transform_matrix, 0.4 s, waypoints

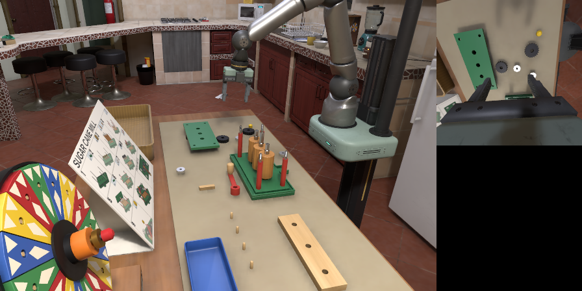R 511 -19 188, 10 0 -100, -99 6 -10, 80. Base. Camera 854 1173 592, -20 -87 -45, -98 22 1
matrix: -0.058 -0.994 0.095 0.511 -0.998 0.058 -0.002 -0.019 -0.003 -0.095 -0.995 0.188; gripper: 0.080
base: 0.000 0.000 0.000

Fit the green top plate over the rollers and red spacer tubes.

matrix: -0.098 -0.866 0.491 0.534 -0.995 0.086 -0.048 -0.023 -0.001 -0.493 -0.870 0.164
